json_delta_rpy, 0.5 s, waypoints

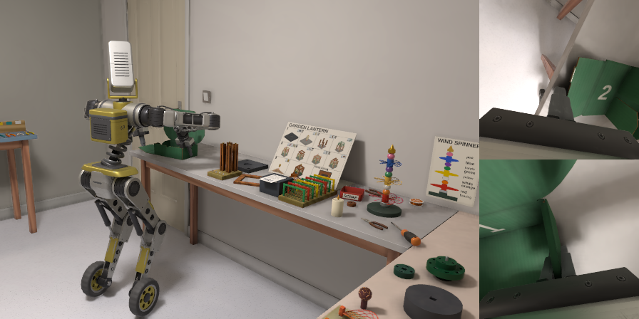R 451 -145 25, 45 -4 -89, -8 -100 0, 9. L 476 245 20, -2 -27 -96, -7 -96 27, 0. Base. Camera -1572 -1527 620, 86 44 -25, 46 -89 4

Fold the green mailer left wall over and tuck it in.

{"right": {"position": {"x": 0.5, "y": 0.1, "z": -7.0}, "rotation": {"roll": 0.0, "pitch": 0.2, "yaw": 0.0}, "grip": 0.06}, "left": {"position": {"x": -1.9, "y": -50.4, "z": 69.9}, "rotation": {"roll": -13.8, "pitch": -7.8, "yaw": 4.8}}}
